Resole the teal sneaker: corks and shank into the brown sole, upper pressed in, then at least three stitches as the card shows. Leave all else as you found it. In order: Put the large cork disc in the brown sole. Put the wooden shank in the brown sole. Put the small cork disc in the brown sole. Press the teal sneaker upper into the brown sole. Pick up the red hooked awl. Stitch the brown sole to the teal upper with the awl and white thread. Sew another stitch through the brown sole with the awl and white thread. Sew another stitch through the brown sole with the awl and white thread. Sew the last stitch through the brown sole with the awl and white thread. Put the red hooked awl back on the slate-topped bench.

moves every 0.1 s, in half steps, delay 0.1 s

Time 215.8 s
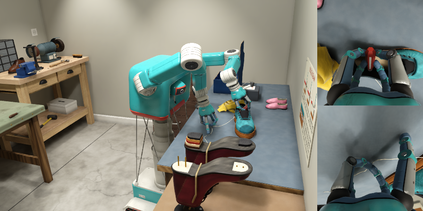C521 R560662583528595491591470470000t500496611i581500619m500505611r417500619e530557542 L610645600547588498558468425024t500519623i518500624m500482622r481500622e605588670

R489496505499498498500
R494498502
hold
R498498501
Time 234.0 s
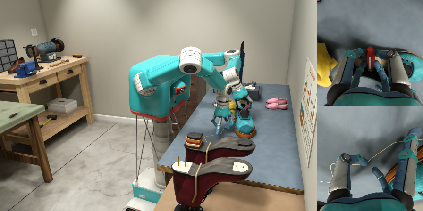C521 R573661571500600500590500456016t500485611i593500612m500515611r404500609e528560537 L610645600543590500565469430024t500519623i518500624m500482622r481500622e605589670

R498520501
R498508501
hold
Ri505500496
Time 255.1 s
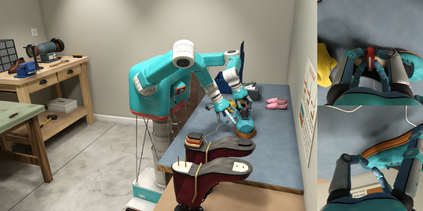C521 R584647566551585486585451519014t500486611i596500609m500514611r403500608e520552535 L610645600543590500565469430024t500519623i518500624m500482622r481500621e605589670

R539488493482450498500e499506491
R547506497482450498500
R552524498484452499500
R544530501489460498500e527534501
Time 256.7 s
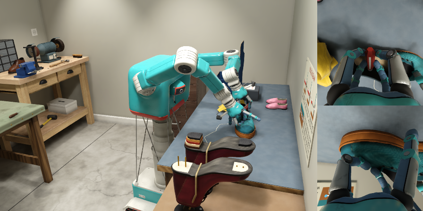C521 R600650565558581502555459573006t500491604i589500615m500511608r411500614e524559533 L610645600543590500565469430024t500519623i518500624m500482622r481500622e605589670

L506496498
Ri497500501r503500501 L509494499
L512490499
Ri497500501r503500502 L513490501
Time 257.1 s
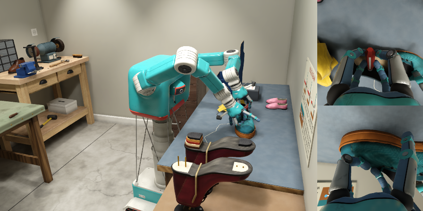C521 R600650565558581502555459573006t500491604i584500618m500511608r416500618e524559533 L610645600543590500564469430024t500519623i518500624m500482622r481500622e605589670

L514488500
hold
hold
hold
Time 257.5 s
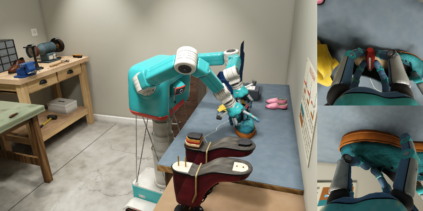C521 R600650565558581502555459573006t500491604i581500619m500511608r418500619e524559533 L611644600543590500565469430024t500519623i518500624m500481622r481500622e605588670

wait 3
L516488499
L522482500
L524478500
L524478500
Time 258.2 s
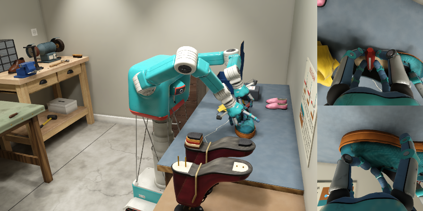C521 R600650565558581502555459573006t500491604i581500619m500511608r419500619e524559533 L612642600543590500564469430024t500519623i518500624m500481622r481500622e605588670

L527476501
L527476501
L524478500
L519484499
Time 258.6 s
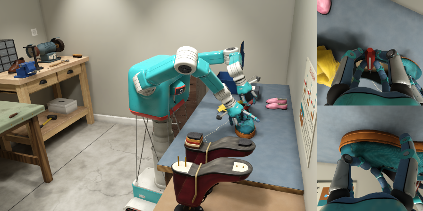C521 R600650565558581501555459573006t500491604i581500619m500511608r419500619e524559533 L617638600543590500565469430024t500519623i518500624m500481622r481500622e605585672

hold
hold
hold
R505510504t500495505i502500500m500499500r499500499 L509480499
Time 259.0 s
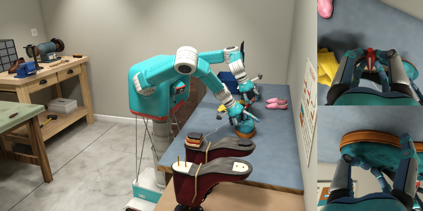C521 R600650565558581502555459573006t500491604i581500619m500511608r419500619e524559533 L618636600543590500565469430024t500519623i518500624m500481622r481500622e605584672

R501488502t500490507i508500496m500506502r493500495 L512458499499500503500
R484464487500502500500t500484508i510500494m500514503r487500491 L510436500496492505500
R461446468496504498500t500485504i511500492m500516502r489500492e445474465 L500424500494482509500
R438440455495504496500i509500493m500511501r491500494 L482424495490470514500
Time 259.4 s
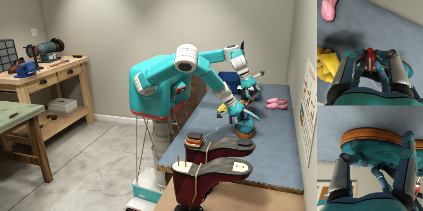C521 R599647564557582502556460572019t500482611i587500616m500515610r413500616e522556533 L621628600541591500567470432024t500519623i518500624m500481622r481500622e605581672

R425446445495506496500i506500495r495500496e406478445 L463438489485464517500
R423448441493506497500e397492442 L447462486485460520500
R423450441493506497500e391508441 L431482482485458520500
R423450441493504497500e388510451 L425494476485460520500
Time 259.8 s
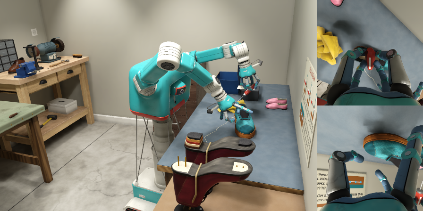C521 R585635552559581496558461572039t500473611i596500609m500526611r404500609e502552522 L614616598530596500585474454024t500519623i518500624m500481622r481500622e602575669

R423450441493506497500e383518457 L425496479485460520500
R423450441493506497500 L426500481485460520500
R425450440493506497500 L428508480486458522500
R425450440493506497500 L429520478486458522500
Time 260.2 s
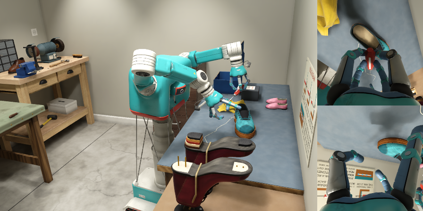C521 R568625539561579490560463571039t500473611i596500609m500526611r404500609e477556512 L598615593516599496597484485024t500519623i518500624m500481622r481500622e600576665

R427452443493506497500 L430534480485460520500
R433456449493504497500 L430542480485460520500
R446464460494504499500 L431546482483458521500
R470478477 L431548482483458521500
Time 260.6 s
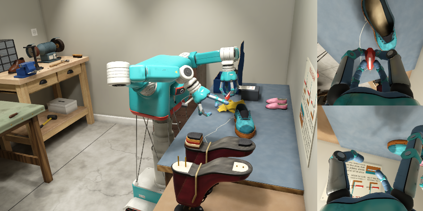C521 R552615526562577484562465571039t500473611i596500609m500526611r404500609e452566510 L582622588503599488599499516024t500519623i518500624m500481622r481500622e600582663

R490492492 L434548482485460520500
L443542484488466518500
L454532486490472514500
L473518492494484509500
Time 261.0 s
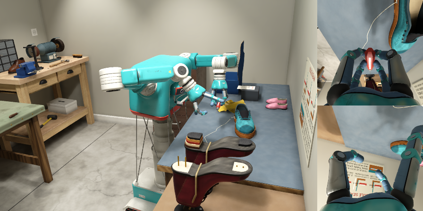C521 R548613523562577482563466570039t500473611i596500609m500526611r404500609e446569511 L568632584495597477589515543024t500519623i518500624m500481622r481500622e601591661

hold
hold
hold
hold
hold
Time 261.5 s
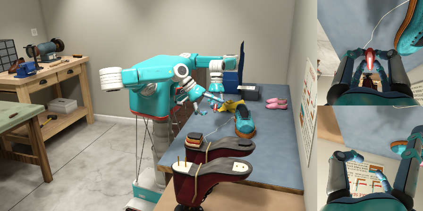C521 R548613523562577482563466570039t500473611i596500609m500526611r404500609e446569511 L565635582493596474585520549024t500519623i518500624m500481622r481500622e600593661

L498496501
L495494503
hold
hold
hold
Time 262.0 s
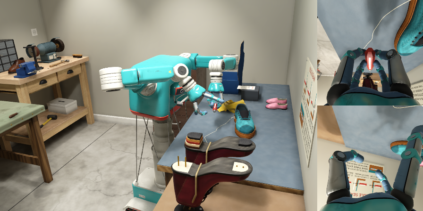C521 R548613523562577482563466570039t500473611i596500609m500526611r404500609e446569511 L564634583493596474585520549024t500519623i518500624m500481622r481500622e600593661

B500500496
B500500485
B500500468
R494496502 L494496499 B500499453
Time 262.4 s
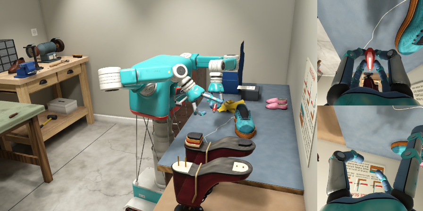C521 R545613522561577480565466569039t500473611i596500609m500526611r404500609e445569512 L563635581492596474586520547024t500519623i518500624m500481622r481500622e601593659

R494496499 B500498443
B500496435
B501495430
L497498499 B500492430
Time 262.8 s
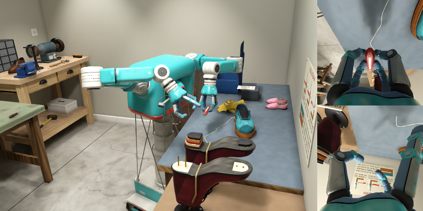C521 R523613516557577470575466556039t500473611i596500609m500526611r404500609e424570522 L551634571488596476593520531024t500519623i518500624m500481622r481500622e602593643

B500490434
L500498500 B500488439
B501486448
B502484459
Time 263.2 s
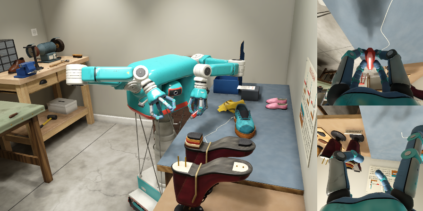C521 R499613514550577460585466541039t500473611i596500609m500526611r404500609e402570539 L536634562483596479597520513024t500519623i518500624m500481622r481500622e600593622

B503483472
B503481490
R503498501 L503498501
L501496504
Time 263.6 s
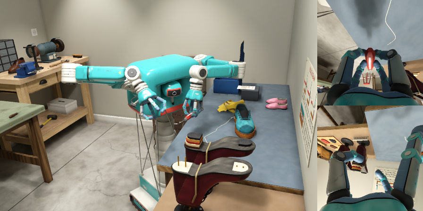C521 R490613514547577457587466535039t500473611i596500609m500526611r404500609e393570548 L531635559482596480598520506024t500519623i518500624m500481622r481500622e598593613

hold
hold
hold
hold
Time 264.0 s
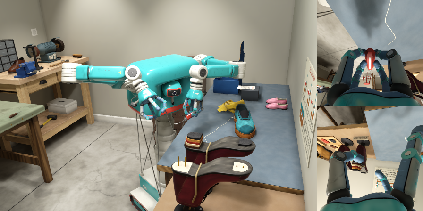C521 R490613514547577457587466535039t500473611i596500609m500526611r404500609e394569548 L531635560482596480598520506024t500519623i518500624m500481622r481500622e598593614

L489524495 B500500500
L482552488
L471576483499502498500
L472586480
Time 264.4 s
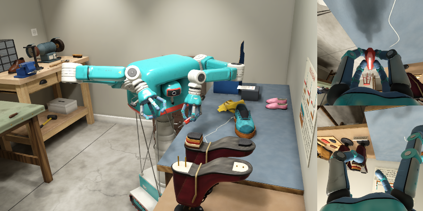C521 R490613514547577457587466535039t500473611i596500609m500526611r404500609e393569548 L528642558482596480598520506024t500519623i518500624m500481622r481500622e596596613

L480582485
L488564494
L494544499
L498528501
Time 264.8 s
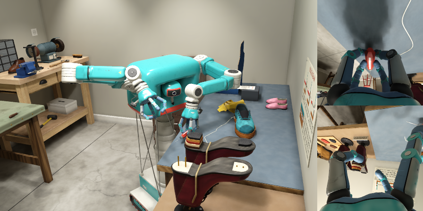C521 R490613514547577457587466535039t500473611i596500609m500526611r404500609e394569548 L525659555482596480598519505024t500519623i518500624m500481622r481500622e592605611

L500512500
hold
hold
hold
hold
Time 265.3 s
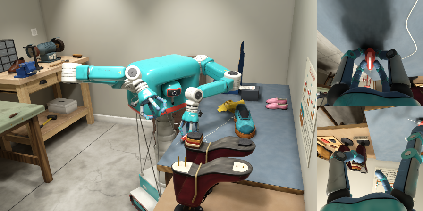C521 R490613514547577457587466535039t500473611i596500609m500526611r404500609e394569548 L525662555482596480598519505024t500519623i518500624m500481622r481500622e592607611

hold
L498496501
hold
hold
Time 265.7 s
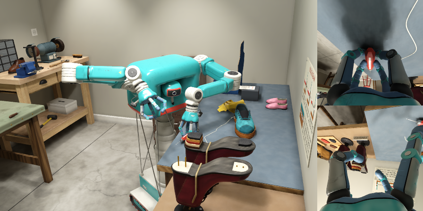C521 R490613514547577457587466535039t500473611i596500609m500526611r404500609e394569548 L525661555482596480598519505024t500519623i518500624m500481622r481500622e591607611

hold
L498500501
L499504503
L499506503
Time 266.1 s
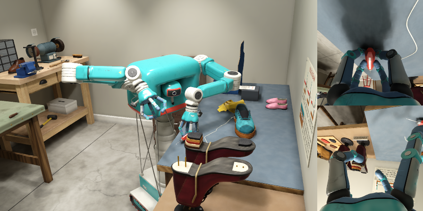C521 R490613514547577457587466535039t500473611i596500609m500526611r404500609e394569548 L525662555482596480598519505024t500519623i518500624m500481622r481500622e591607611

L499506503497500499500
L498508501
L498498501500500500500
L500496500t500503501
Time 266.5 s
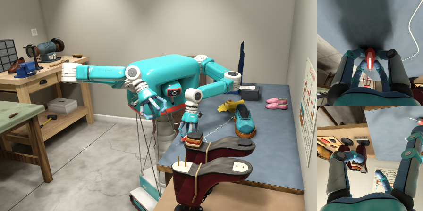C521 R490613514547577457587466535039t500473611i596500609m500526611r404500609e394569548 L525663556483596478598519505024t500519623i518500623m500482622r481500622e592608611

Lt500504501
Lt500504501
hold
Lt500501500
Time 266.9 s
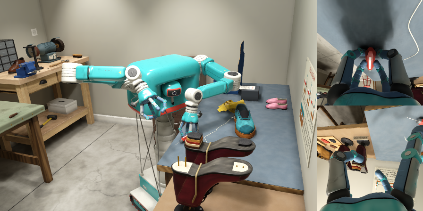C521 R490613514547577457587466535039t500473611i596500609m500526611r404500609e394569548 L525663556482596479598519505027t500522624i518500624m500482622r481500622e592608611

Lt500499500m500529480r529500481
Lt500499500i498500499m500515492r515500493
Lt500501500i501500500m500500501r500500501
Lt500502500i502500500m500498500r498500500
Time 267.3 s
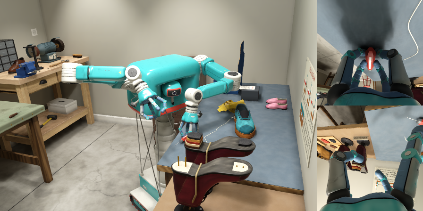C521 R490613514547577457587466535039t500473611i596500609m500526611r404500609e394569548 L525663555483596479598519505027t500521623i518500624m500481622r481500622e592608611

Lt500504500i503500500m500497500r497500500
L498496501t500505500i504500500m500497499r497500499
Lt500510500i513500499m500491500r491500500
L500494500t500514500i515500499m500488501r488500501
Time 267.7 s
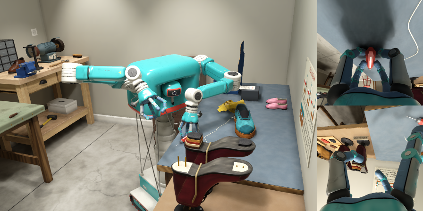C521 R490613514547577457587466535039t500473611i596500609m500526611r404500609e394569548 L525663555482596479598519505034t500525623i522500624m500478622r477500622e592608611

L500492500t500513500i511500500
L500492500t500510500i506500500
L498490501t500500499i502500500m500497500
L498476501t500496500m500498500
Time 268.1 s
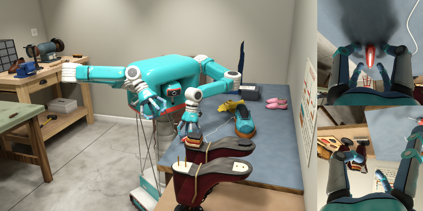C521 R490613514547577457587466535039t500473611i596500609m500526611r404500609e394569548 L525662555482596479598519505059t500540623i534500623m500468623r467500623e592608611

L499458503t500495500
L501436504
L501418509
L502410518
